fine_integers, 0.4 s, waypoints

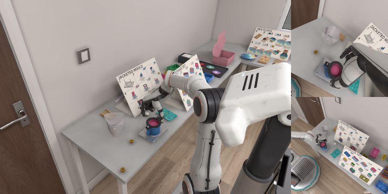R 481 -277 126, -14 2 -99, 99 1 -14, 70, tips 21 4 177, 21 130 178, 9 62 105, -14 57 93, -30 56 85. Base. Camera -31 475 879, 50 -66 -56, -80 -61 1
48124,-27700,12619,-21371,-21467,1284,7039,2122,438,17689,2126,13044,17798,875,6171,10538,-1395,5715,9340,-3024,5568,8499,0,0,0

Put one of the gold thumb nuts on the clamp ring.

48720,-26358,13497,-19791,-21069,3948,4555,2120,2086,17488,2133,11130,17504,877,6170,10527,-1400,5720,9360,-3053,5584,8434,4,5,-2
